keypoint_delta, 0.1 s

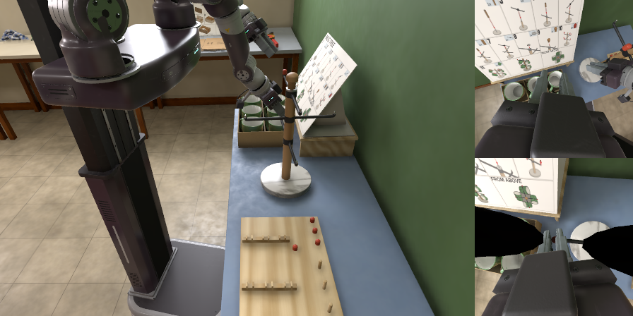R 136 486 934, 57 80 18, 28 1 -96, 12. L 113 334 1134, 63 71 -33, -46 -1 -89, 26. Base. Camera 686, -2 58 81, 100 4 0

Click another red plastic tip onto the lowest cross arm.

R500507500503501488496501512 L501500501499501499499501499 B500500500
